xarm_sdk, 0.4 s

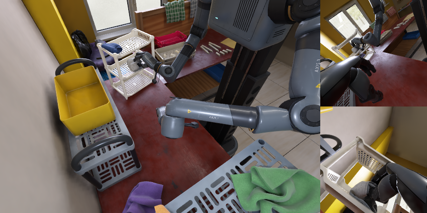R 414 -366 212, 41 -80 -43, 20 -38 90, 8, tips 15 34 123, 24 57 125, 6 59 124, -13 52 121. L 449 68 143, -6 -20 -98, 27 94 -21, 56, tips 17 -10 124, 27 -83 125, 6 -83 125, -16 -83 121. Base. Camera 666 444 743, -29 -59 -75, -88 47 -3
right.set_servo_cartesian([413.8, -366.2, 212.4, 115.6, 0.3, 27.3])
right.set_gripper_position(70)
right.move_thumb(15.3, 33.7, 122.8)
right.move_index(24.4, 57.2, 124.7)
right.move_middle(5.6, 59.0, 124.3)
right.move_ring(-13.0, 52.3, 120.7)
left.set_servo_cartesian([449.1, 68.0, 142.9, -168.0, -0.2, 164.2])
left.set_gripper_position(498)
left.move_thumb(16.9, -10.3, 123.7)
left.move_index(26.9, -83.2, 124.8)
left.move_middle(5.6, -82.9, 124.9)
left.move_ring(-15.8, -83.1, 121.0)
base.move(0.0, 0.0, 0.0)

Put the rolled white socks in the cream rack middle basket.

right.set_servo_cartesian([430.8, -386.2, 204.8, 117.9, 0.2, 27.3])
right.set_gripper_position(0)
right.move_thumb(17.7, 44.2, 119.7)
right.move_index(23.8, 49.3, 121.5)
right.move_middle(5.6, 56.1, 123.4)
right.move_ring(-13.1, 52.4, 121.4)
left.set_gripper_position(501)
left.move_thumb(17.0, -10.4, 123.8)
left.move_index(27.1, -83.3, 124.8)
left.move_middle(5.6, -82.7, 124.8)
left.move_ring(-15.6, -83.3, 121.3)
